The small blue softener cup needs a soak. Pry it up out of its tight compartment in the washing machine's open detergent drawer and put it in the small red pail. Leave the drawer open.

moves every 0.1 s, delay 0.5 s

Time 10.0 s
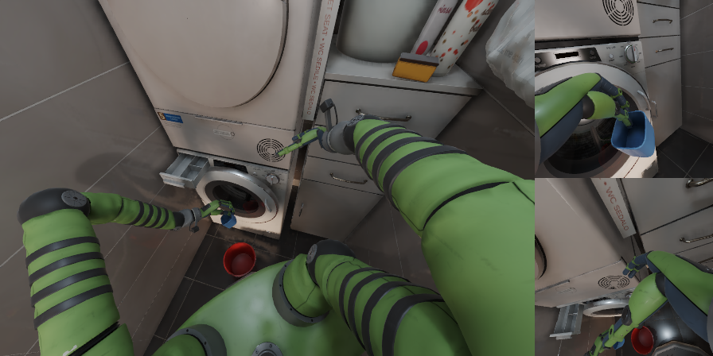C551 R518595360424561523548529583118t515472641i523610644m506610644e538531233 L455704356561579511447550432000t515463646i523449642m507452644e385590299

L505538481499501516500
L505526486499501511500
L503512493
L501504497500500503500
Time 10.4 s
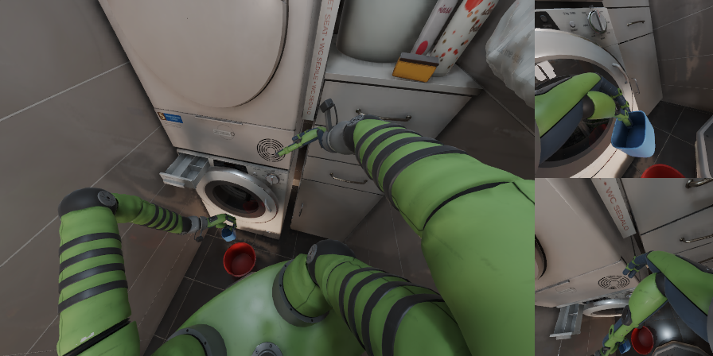C551 R518595360424561523548529583118t515472641i523610644m506610644e538531233 L454727347543590501427536442000t515463646i523449642m507452644e392599306

hold
L500499500
hold
hold
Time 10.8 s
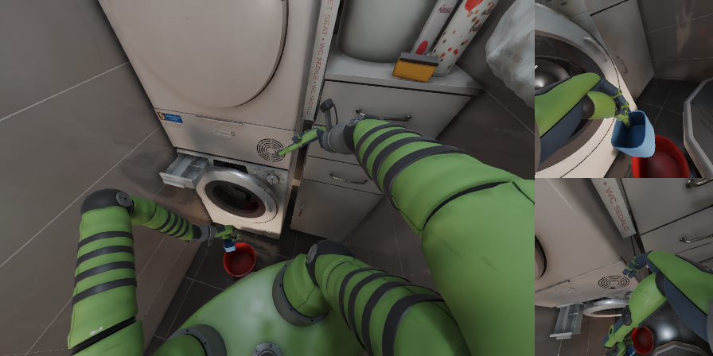C551 R518595360424561523548529583118t515472641i523610644m506610644e538531233 L455743339524597498419519444000t515463646i523449642m507452644e396605310

hold
L500499500
L500499501
hold
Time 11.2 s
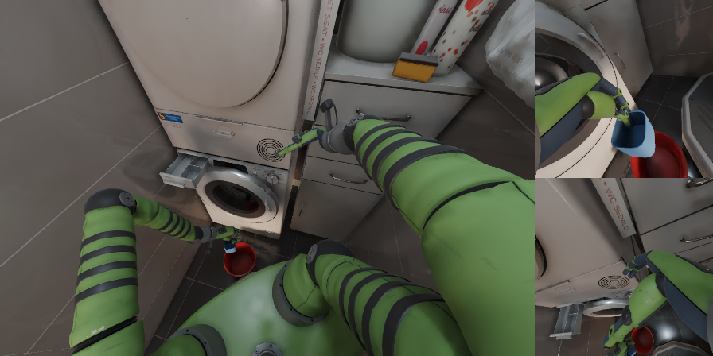C551 R518595360424560523548529583118t515472641i523610644m506610644e538531233 L455744339521598498419516444000t515463646i523449642m507452644e397605310

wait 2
L500500500
R500504499e500505500 L500504500e501506500
R500512499e500513500 L500512499e501514500
R500522499e501521501 L501522499e501523501
R500528499e502524501 L501528499e500529501
R501530499e504524501 L500530500t502483498i498509496e500531501
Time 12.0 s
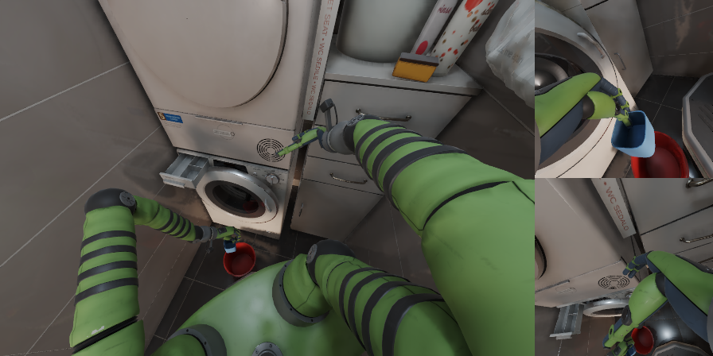C551 R518595360424560523548529583118t515472641i523610644m506610644e538531233 L455744339521598498419516444000t515463646i523449642m507452644e397605310

R501527499e502524501 L500527499e500528500
R501522499e499525500 L500522499e500523500
R500514499e495523498 L500514499e500516499
hold
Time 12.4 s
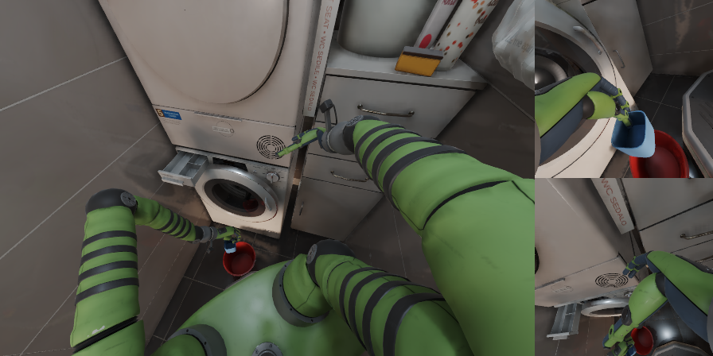C550 R518597359424561523548529583118t515472641i523610644m506610644e539531232 L456746338521598498419517444000t515463646i523449642m507452644e398606309

hold
hold
hold
hold
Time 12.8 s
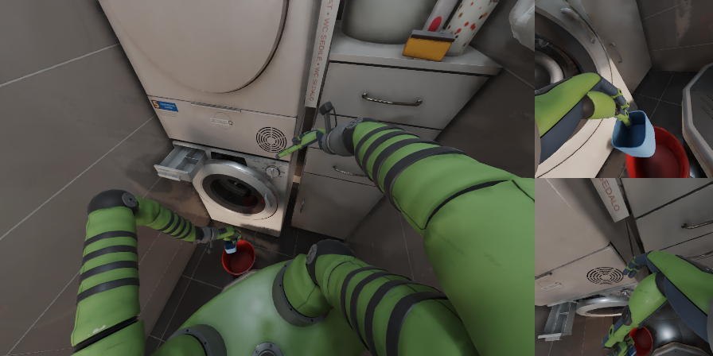C550 R513596361424560523548529583118t515472641i523610644m506610644e533530235 L450745341521598498419517444000t516463646i523449642m507452644e392605312

hold
L501509499
L501520499500500501500
L502535498499500502500
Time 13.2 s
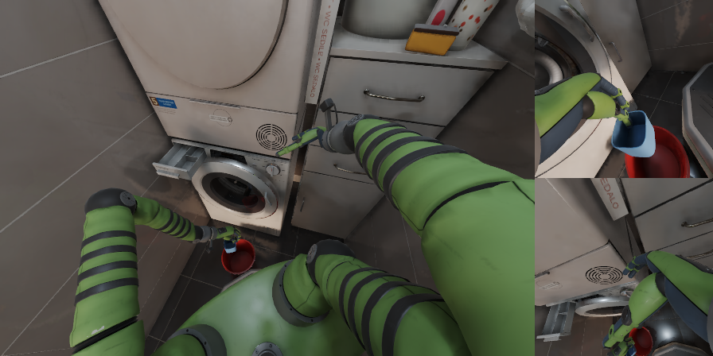C550 R517594361424560523548529583118t515472641i523610644m506610644e537531234 L454743340521598498419517444000t516463646i523449642m507452644e396604311

L502545497
L503552496499501503500
L502555497500501503500
L502556497500501504500
L502557497499500504500
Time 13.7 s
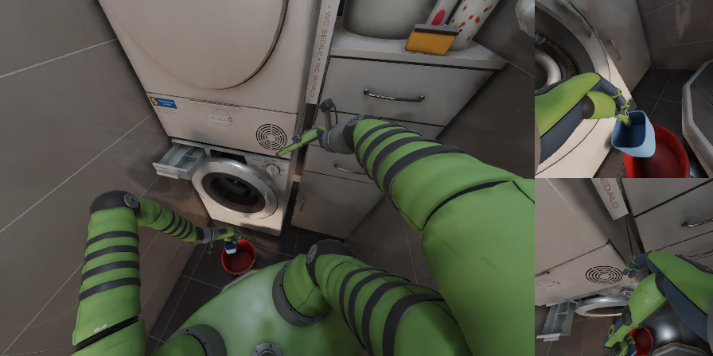C550 R517594361424561523548529583118t515472641i523610644m506610644e537531234 L454748340521598498419516444000t516463646i523449642m507452644e397607312

L503556497499500504500
L502556497499500503500
L502555497500500503500
L502555498500500503500
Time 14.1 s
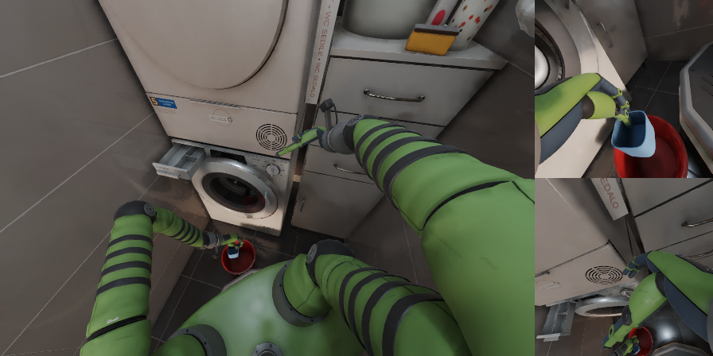C550 R517594361424561523548529583118t515472641i523610644m506610644e537531234 L455768339517598496418512444000t516463646i523449642m507452644e400624314

L502552499
L501548499
L500537499
L500526500
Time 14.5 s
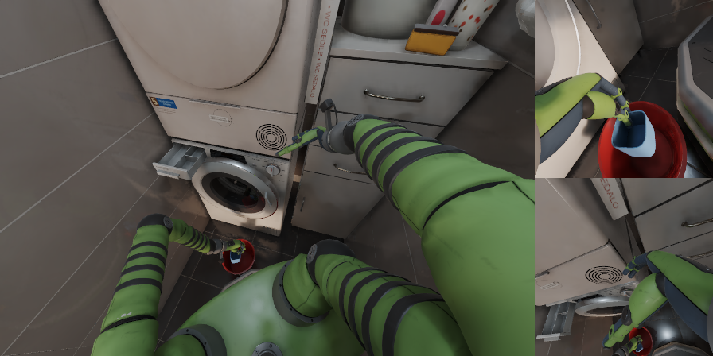C550 R517594361424561523548529583118t515472641i523610644m506610644e537531234 L456789338513599494417508444000t516463646i523449642m507452644e405643313

L500513500
hold
L500500500500500501500
L500499500
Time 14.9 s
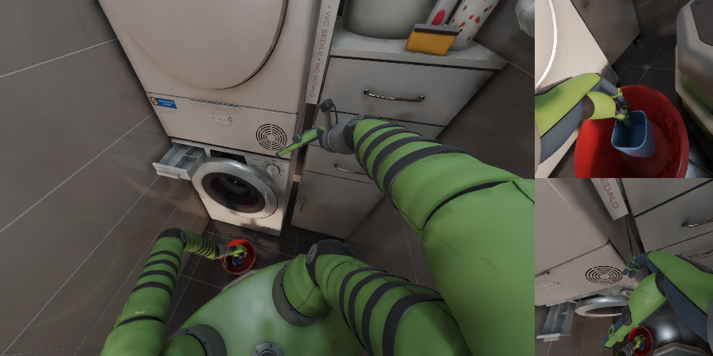C550 R517594361424561523548529583118t515472641i523610644m506610644e537531234 L456808337511599494417506444000t516463646i523449642m507452644e413662309

hold
R500500498
R500504498e500505500 L500504500e501505500
R500510499e500511500 L500510500e501511500
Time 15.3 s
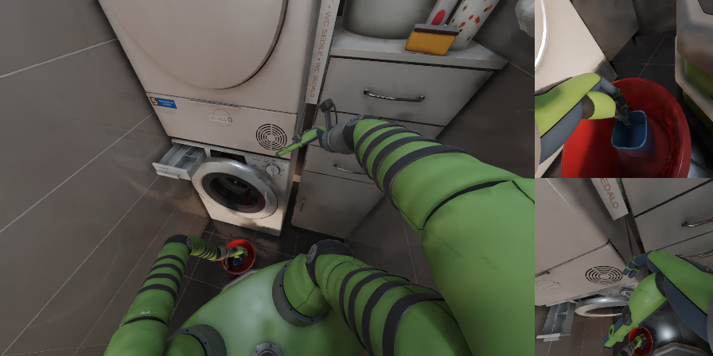C550 R517594361424561523548529583118t515472641i523610644m506610644e537531234 L456813337511599494417506444000t516463646i523449642m507452644e417669306

R500515499e500516500 L500515499i498510495e501516500
R500513499e499515500 L500512500e500513501
L500506500
Lt501484498i498509496
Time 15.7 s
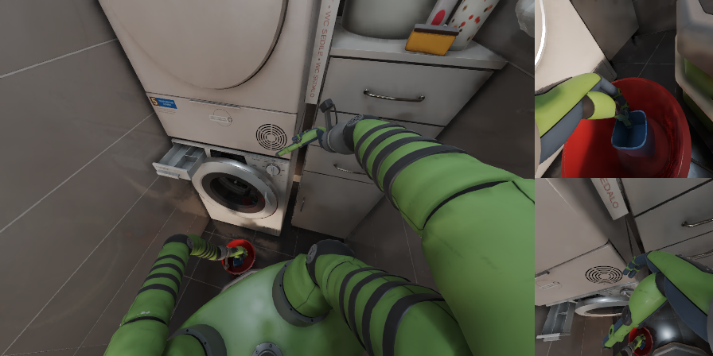C550 R517594361424560523548529583118t515472641i523610644m506610644e537531234 L456813337510599494417505445000t516463646i523449642m507452644e417669306

Lt501489499i498507497m499506497
hold
hold
Lt501490500i499506498m500505498
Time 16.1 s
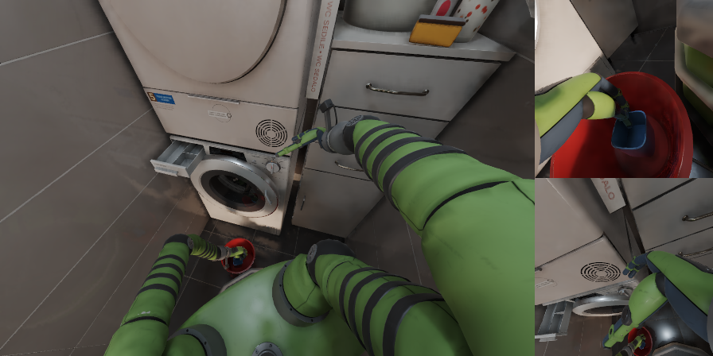C550 R517593362424560524549529582118t515472641i523610644m506610644e536529235 L456812339510599494417505445000t516463646i523449642m507452644e417667308

L499499499t500496500i500502499m500502499
L498499498t500501500i500499500m500499500
L498498498m500499500
L498489499t500501500i500498500m500498500
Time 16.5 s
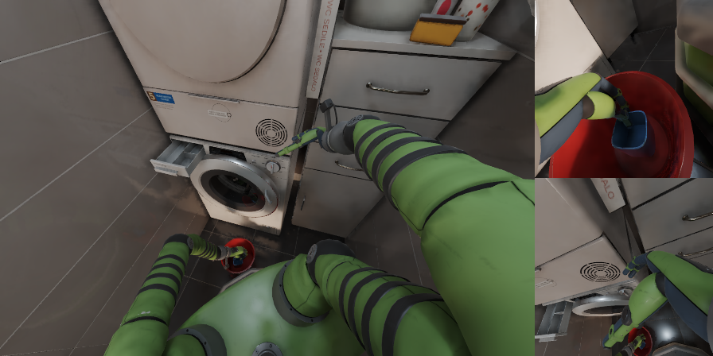C550 R517593362424560524549529582118t515472641i523610644m506610644e536529235 L456812339510599494417505445000t516464646i522449642m506452644e417667308

L499477500t500502500i500498500m500498500
L500461501t500505501i500495500m500495500
L501450500t500514501i500489501m500489500
L500443500t499518500i500484501m500486499
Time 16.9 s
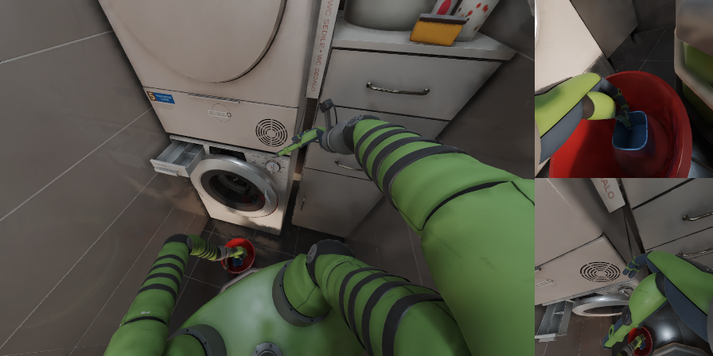C550 R517593362424560524549529582118t515472641i523610644m506610644e536529235 L456812338510599494417505445001t516466646i523448643m506451644e417667308

L500441499500500499500t499519499i500481501m500483499
L498440498501500497500t500514499m500487499
L497440496503500495500i500494500m500492500
L493439494505499493500t500503500i501500500
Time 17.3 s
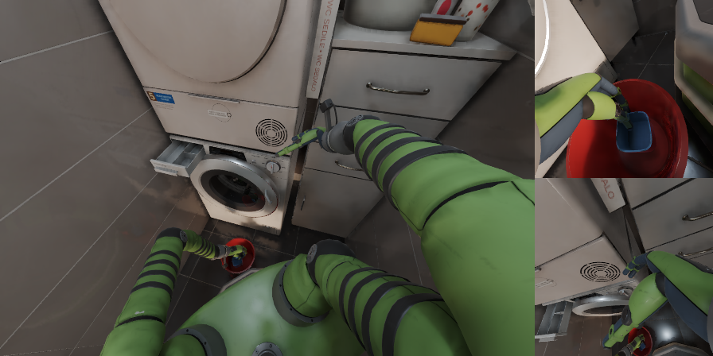C550 R517593362424560524549529582118t515472641i523610644m506610644e536529235 L456802338510599494417505445009t516469646i523444643m506447644e413660311

L491439493506499490500i500503500
L489441493507499489500i500503500
L489446492507499488500
L492458493506499490500
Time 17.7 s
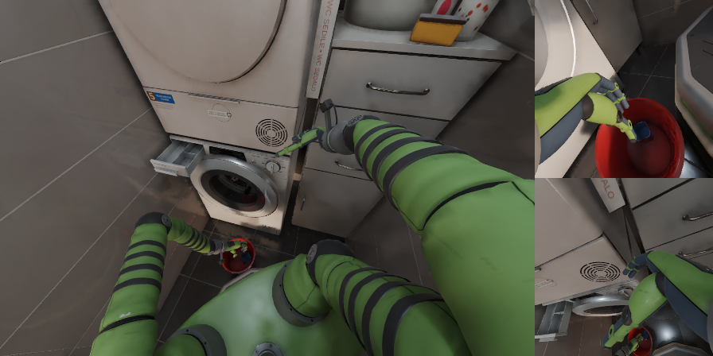C550 R517593362424560524549529582118t515472641i523610644m506610644e536529235 L455780338512599496417508445049t515490646i523424644m506429643e405639315

L494471495504499493500
L497485498
R501499499
hold
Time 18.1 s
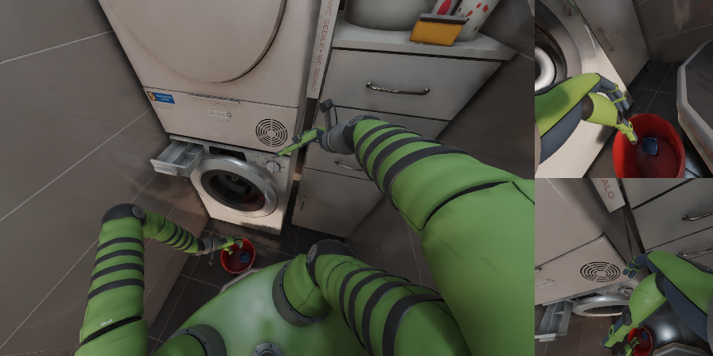C550 R517593362424560524549529582118t515472641i523610644m506610644e536529235 L452758336523597504419522445049t515491646i523426644m506427644e393621313

hold
hold
hold
hold
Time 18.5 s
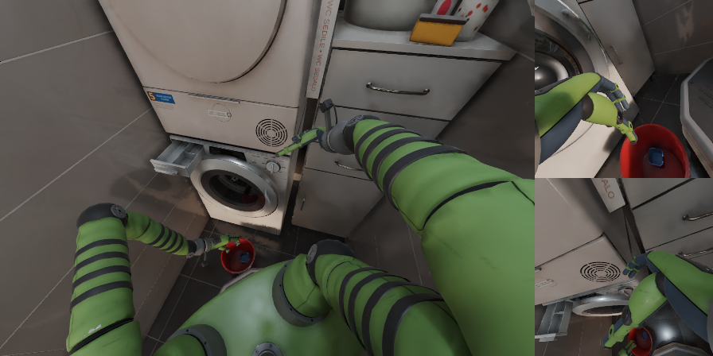C550 R517593362424560524549529582118t515472641i523610644m506610644e536529235 L451748335531595509422531446049t515491646i523427644m506427644e385614309

L501499499
hold
hold
hold
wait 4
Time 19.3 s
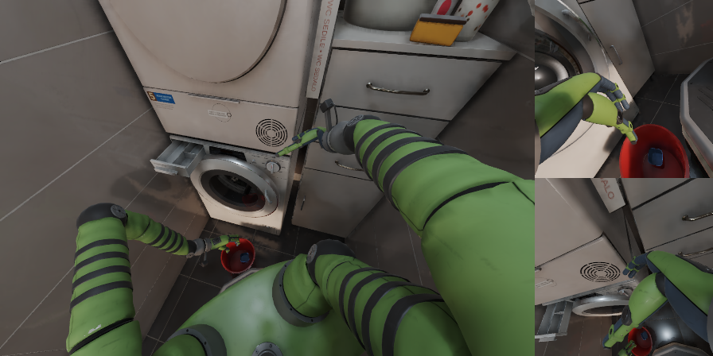C550 R517592362424560524549529582118t515472641i523610644m506610644e536529235 L451748335531595509422531446049t515491646i523427644m506427644e385614308

hold
hold
hold
hold
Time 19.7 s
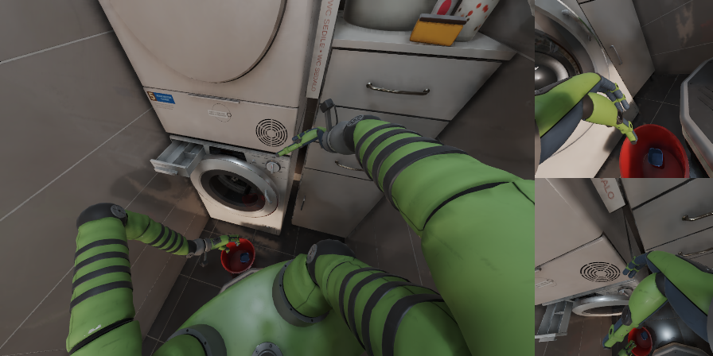C550 R517592362424560524549529582118t515472641i523610644m506610644e536529235 L451748335531595509422531446049t515491646i523427644m506427644e385614308

hold
hold
hold
hold
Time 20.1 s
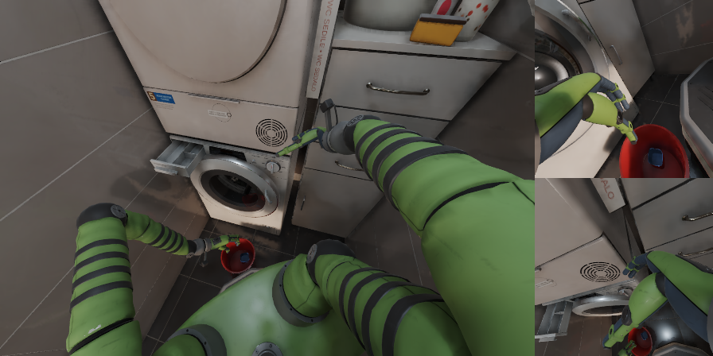C550 R517592362424560524549529582118t515472641i523610644m506610644e536529235 L451748335531595509422531446049t515491646i523427644m506427644e385614308

done
